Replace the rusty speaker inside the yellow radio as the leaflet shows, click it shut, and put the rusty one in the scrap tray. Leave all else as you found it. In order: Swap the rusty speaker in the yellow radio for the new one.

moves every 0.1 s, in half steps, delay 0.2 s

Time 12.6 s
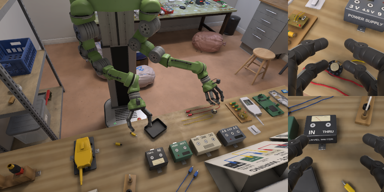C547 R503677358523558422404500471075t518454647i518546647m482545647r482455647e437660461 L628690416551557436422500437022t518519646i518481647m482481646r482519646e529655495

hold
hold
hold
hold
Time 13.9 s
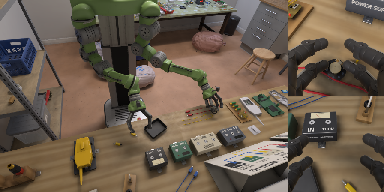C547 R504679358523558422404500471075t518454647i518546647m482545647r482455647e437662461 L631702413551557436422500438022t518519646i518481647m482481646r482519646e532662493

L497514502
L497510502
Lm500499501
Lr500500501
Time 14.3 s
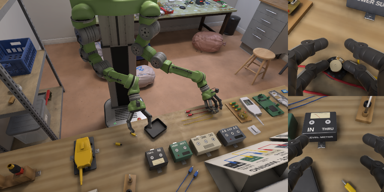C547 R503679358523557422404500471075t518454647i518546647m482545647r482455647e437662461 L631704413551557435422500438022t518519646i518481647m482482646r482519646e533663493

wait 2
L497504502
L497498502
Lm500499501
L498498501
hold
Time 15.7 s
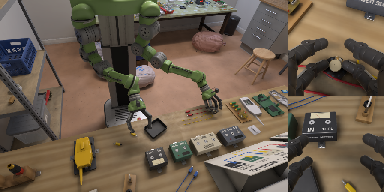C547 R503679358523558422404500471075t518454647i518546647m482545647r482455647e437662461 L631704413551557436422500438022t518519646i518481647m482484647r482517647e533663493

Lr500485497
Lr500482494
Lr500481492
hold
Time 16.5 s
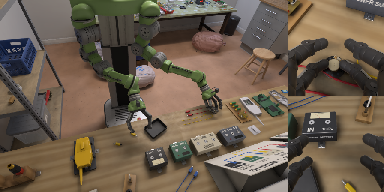C547 R503679358523558422404500471075t518454647i518546647m482545647r482455647e437662461 L631704413551557436422500438022t518519646i518481647m482481649r482513648e533663493

L500498493
L500496493r500495496
L501492492r500490496
L500484490r500486496
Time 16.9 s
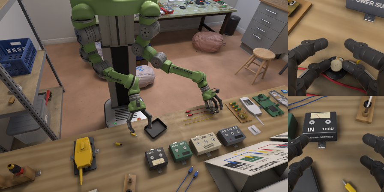C547 R504679358523558422404500471075t518454647i518546647m482545647r482455647e437662461 L631704411551558436422500438022t518519646i518481647m482485648r482518646e533662492

L496476491
L493472490
L490474490
L491482494r500498500
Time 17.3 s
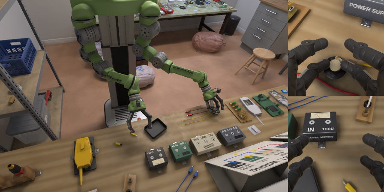C547 R503679358523558422404500471075t518454647i518546647m482545647r482455647e437662461 L631700409551557436422500438022t518519646i518481647m482483648r482514646e534661491

Lr500498501
Lr500497501
Lr500494500
L497498500500502500500r500490497
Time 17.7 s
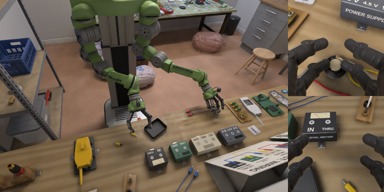C547 R503679358523558422404500471075t518454647i518546647m482545647r482455647e437662461 L630698408551557436422500438022t518519646i518481647m482484648r482517648e534660491

L489498495500508500500r500487495
L479498491500516500500
L465496486500524500500
L456496480500532500500
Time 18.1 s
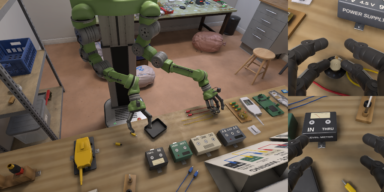C547 R503679358523558422404500471075t518454647i518546647m482545647r482455647e437662461 L628698407547558433418500443022t518519646i518481647m482483648r482515648e534661491

L451494477499538498500
L450494475499540498500
L450494475500540500500
L450496475500540500500
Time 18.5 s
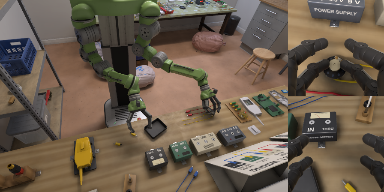C547 R503679358523558422404500471075t518454647i518546647m482545647r482455647e437662461 L618697402529557423406501465022t518519646i518481647m482483648r482514648e534661491

L450496475498540501500
L448496476498540501500
L450494475500540500500
L448496473500540500500
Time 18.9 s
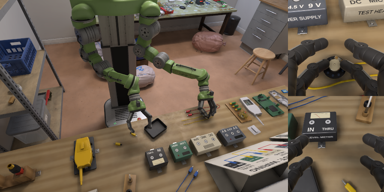C547 R503679358523558422404500471075t518454647i518546647m482545647r482455647e437662461 L607697396506557418400500492022t518519646i518481647m482483648r482514648e538661489

L448496473501540502500
L447496474501540502500
L450496475500540500500
L450496475500540500500
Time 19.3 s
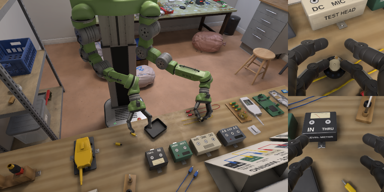C547 R503679358523558422404500471075t518454647i518546647m482545647r482455647e437662461 L595697390483558420402500521022t518519646i518481647m482483648r482514648e543659484

L448496473500538500500
L448496473500538500500
L450498475500540500500
L451498477500540500500
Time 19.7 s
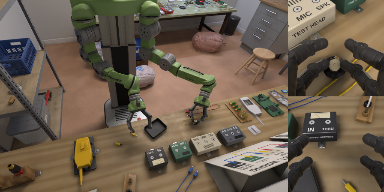C547 R503679358523558422404500471075t518454647i518546647m482545647r482455647e437662461 L584697384461558428412500548022t518519646i518481647m482483648r482514648e548656477

L450498475500538500500
L448498473500538500500
L448500473500538500500
L450504475500538500500
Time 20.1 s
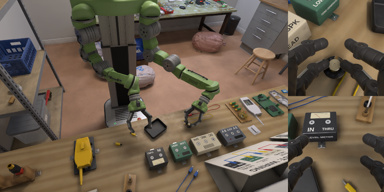C547 R503679358523558422404500471075t518454647i518546647m482545647r482455647e437662461 L573697379442557442429500571022t518519646i518481647m482483648r482514648e553651467

L460514479500530500500
L473524487500520500500
L484528495
L493524500
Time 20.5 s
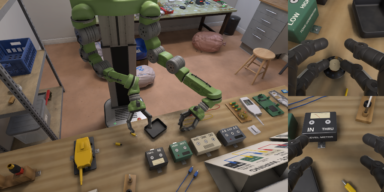C547 R503679358523558422404500471075t518454647i518546647m482545647r482455647e437662461 L565700374430557457447500585022t518519646i518481647m482483648r482514648e557647457

L497514502
hold
Lr500498498
Lr500497497
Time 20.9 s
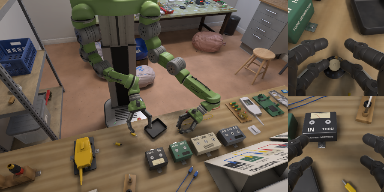C547 R503679358523557422404500471075t518454647i518546647m482545647r482455647e437662461 L564703374430557457448500585022t518519646i518481647m482482649r482514648e557649456

Lm500506498r500497498
L498500504m500501500r500498500
L498498504m500498501r500499501e502506499
Re502502499 L498496504t500502500i500498500m500497500r500500501e500510500
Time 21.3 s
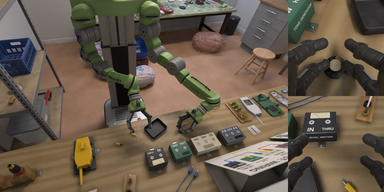C547 R503679358523558422404500471075t518454647i518546647m482545647r482455647e437662461 L564704374430557457448500585022t518519646i518481647m482483648r482516647e557649456

Re502498499 L497494502t500503500i500497500m500497500r500501500e500512500
Re502494499 L498478501t500502500i500498500e498508501
Re502494499 L498460501t500499500i500501500e495506504
L498444497500492500500i500501500m500497499r500505499
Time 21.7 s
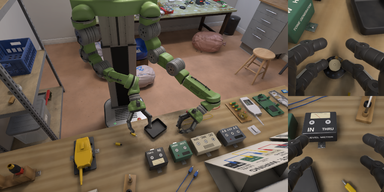C547 R504679358523558422404500471075t518454647i518546647m482545647r482455647e437662461 L564702374430557457448500585027t518521647i518479647m482480649r482517648e556651457

L493438490500482500500t500499500m500499498r500504499
L491450484502472499500
L490466480502466499500m500501499r500501500
L492478479501462502500
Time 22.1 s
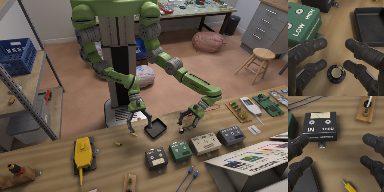C547 R503679358523558422404500471075t518454647i518546647m482545647r482455647e437661461 L564691372437558449437500578024t518520646i518480647m482479647r482520647e552652461

L492480479500460500500
L492482479500462500500
L490484480502462499500
L492484479502462499500
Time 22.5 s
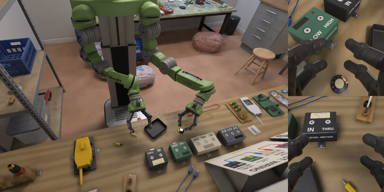C547 R503679358523558422404500471075t518454647i518546647m482545647r482455647e437661461 L563687366453559434418499558024t518520646i518480647m482479647r482521647e543656467

L491484477502462499500
L491484477502460499500
L489484478500460497500
L489484478499462498500
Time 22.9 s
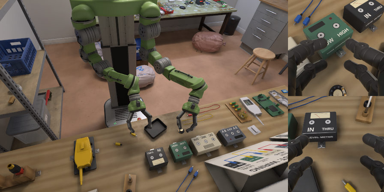C547 R503679358523558422404500471075t518454647i518546647m482545647r482455647e437661461 L563684361474561425405499532024t518520646i518480647m482479647r482521647e536659471

L491484477500462500500
L491484477502462499500
L492484479502464499500
L493488483502470499500
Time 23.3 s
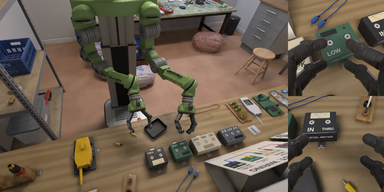C547 R503679358523558422404500471075t518454647i518546647m482545647r482455647e437661461 L562681356496561421400499505024t518520646i518480647m482479647r482521647e529659472

L493490488500478497500
hold
L497496500
L498498501500500500500
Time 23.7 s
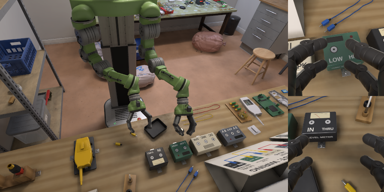C547 R503679358523558422404500471075t518454647i518546647m482545647r482455647e437661461 L561679353509562422401500489024t518520646i518480647m482479647r482521647e527659471

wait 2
B500494500
B499484501
B498473501
B498462501
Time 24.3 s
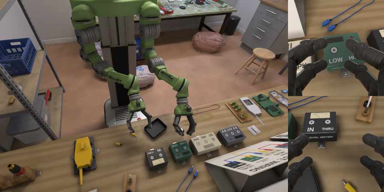C547 R503679358523558422404499471075t518454647i518546647m482545647r482455647e434661461 L560679353509562422401500489024t518520646i518480647m482479647r482521647e524659471

B498452502
B497445503
B497439502
B497435502
